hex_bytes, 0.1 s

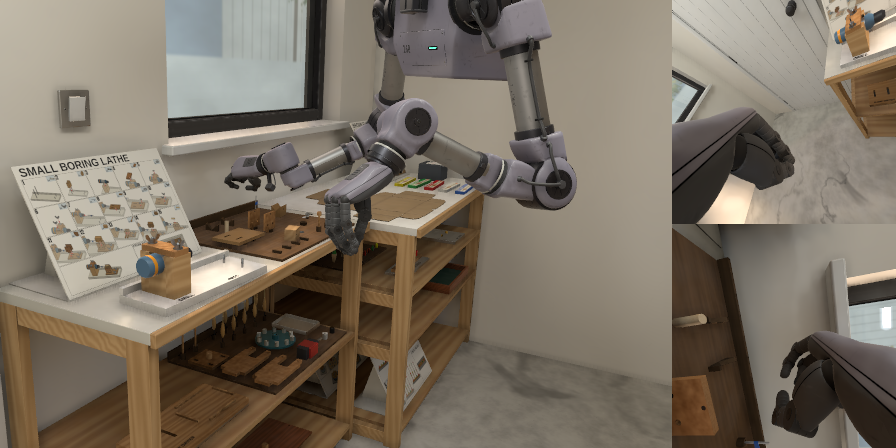R -270 369 1830, -15 69 70, -97 -24 3, 7, tips 15 31 108, 22 62 109, 5 43 74, -11 40 66, -27 38 60. L 34 280 949, 8 99 -14, 96 -4 28, 0, tips 15 -41 124, 21 -51 125, 5 -50 125, -11 -51 122, -29 -52 109. Base. Camera 493, 1 25 97, 100 -4 0

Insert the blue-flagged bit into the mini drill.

7767A58E37B079D7A5ED3800800800800800800800800800800800800800800800800800800800800800FFF800800800800800800800800800800800800800800800800800800
